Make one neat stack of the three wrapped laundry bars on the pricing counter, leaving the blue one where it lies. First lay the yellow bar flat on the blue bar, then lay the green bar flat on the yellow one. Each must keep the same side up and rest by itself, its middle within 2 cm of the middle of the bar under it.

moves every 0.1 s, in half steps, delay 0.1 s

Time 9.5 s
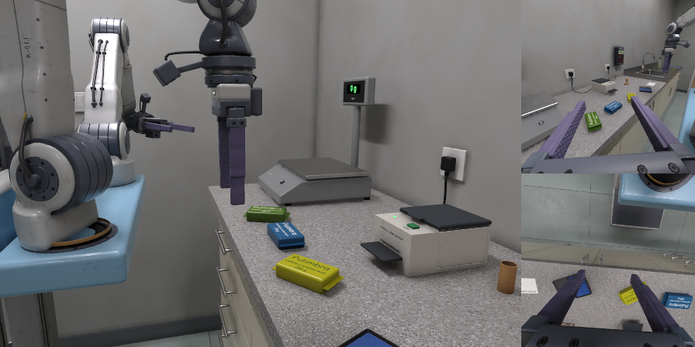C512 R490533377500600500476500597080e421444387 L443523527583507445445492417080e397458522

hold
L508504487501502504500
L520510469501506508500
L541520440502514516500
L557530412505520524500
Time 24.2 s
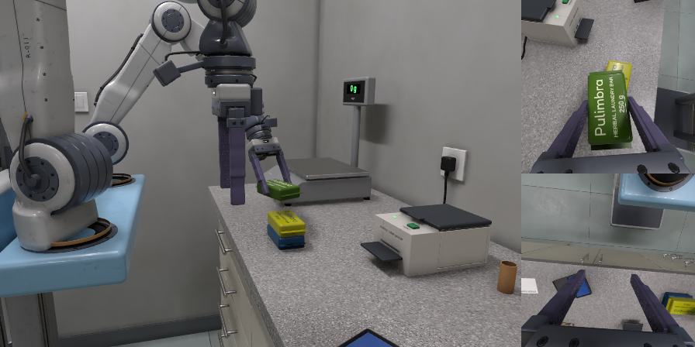C512 R490533378500600500476500597080e421444387 L512561482528584453413501450065e445456493

L516512423502546502500
L514518434500536500500
L511520448500524500500
L508516469
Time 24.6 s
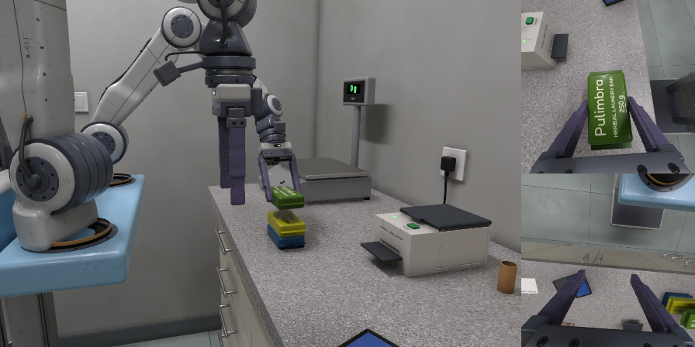C512 R490533377500600500476500597080e421444387 L515563471514585449404500473065e452460490

hold
hold
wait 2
L498506500
L498516500500498498500
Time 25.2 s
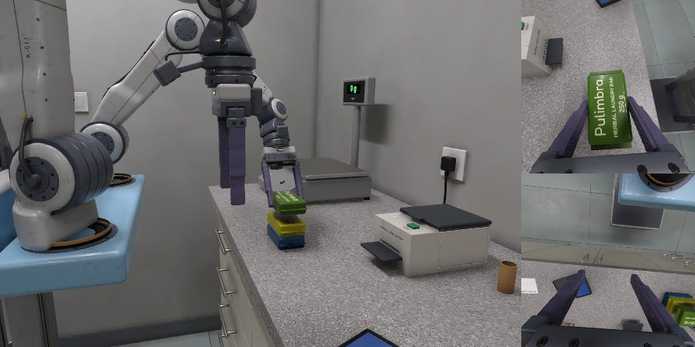C512 R490533377500600500476500597080e421444387 L516565468513584448403500476065e455462488

L498524498
L500526500
L500520500
L500514500
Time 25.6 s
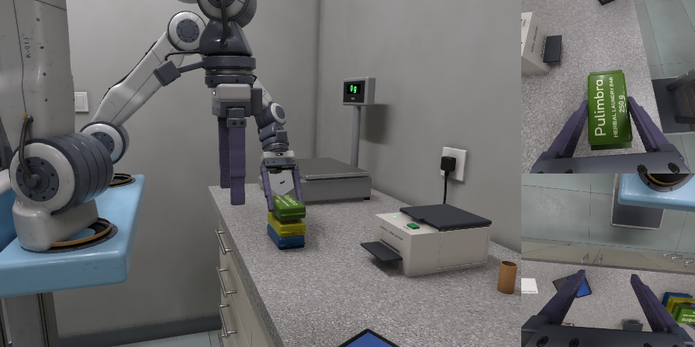C512 R490533377500600500476500597080e421444387 L516568468514584448403500475065e457463489

L500508500
hold
hold
L500502500500500500515
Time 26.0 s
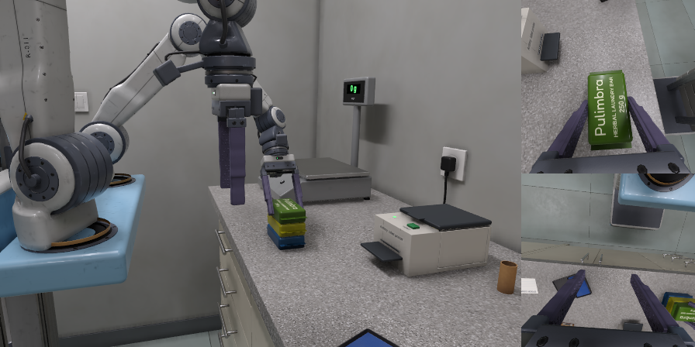C512 R490533378500600500476500597080e421444387 L516570468514584448403500475065e457464489

hold
hold
hold
L500496500
L499476504
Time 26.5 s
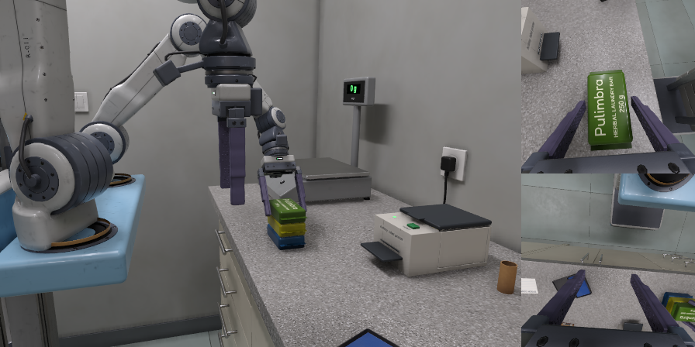C512 R490533378500600500476500597080e421444387 L516570468514584448403500475080e457464489

L497450508
L492416517
L483390524
L465382539
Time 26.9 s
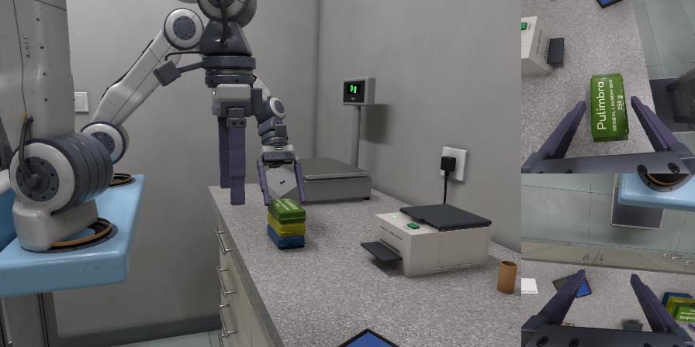C512 R490533378500600500476500597080e421444387 L515562469514584448403500475080e454461489

L448392549
L446418547
L454446538
L473470522
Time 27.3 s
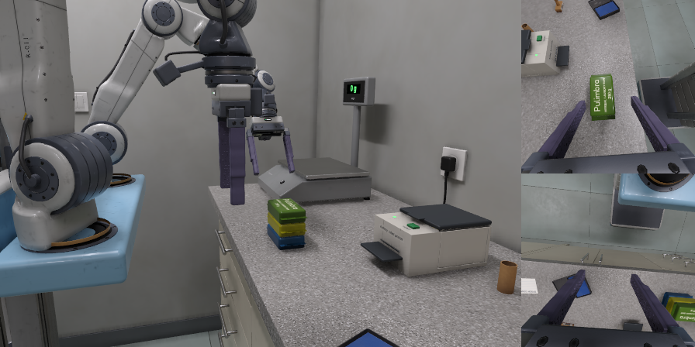C512 R490533377500600500476500597080e421444387 L507544477514584448403501475080e439452489

hold
hold
hold
hold
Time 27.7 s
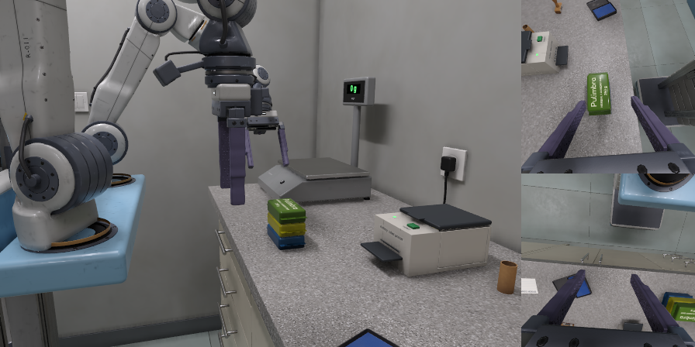C512 R490533377500600500476500597080e421444387 L505542478514584448403500475080e438452489

hold
hold
hold
hold
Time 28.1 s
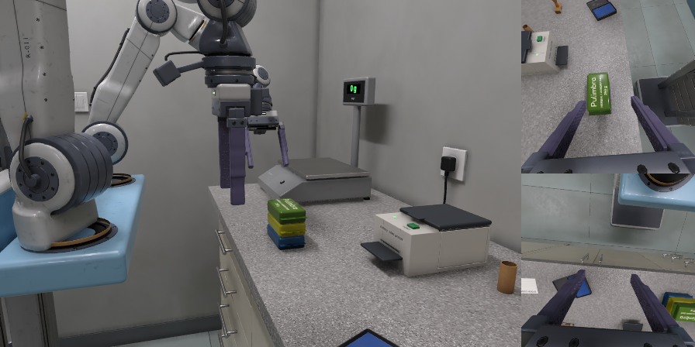C512 R490533377500600500476500597080e421444387 L505542478514584448403500475080e438452489

hold
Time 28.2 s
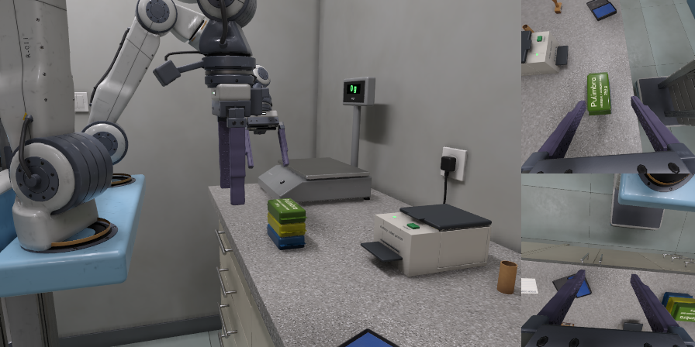C512 R490533377500600500476500597080e421444387 L505542478514584448403500475080e438452489

hold
hold
L498500500
done
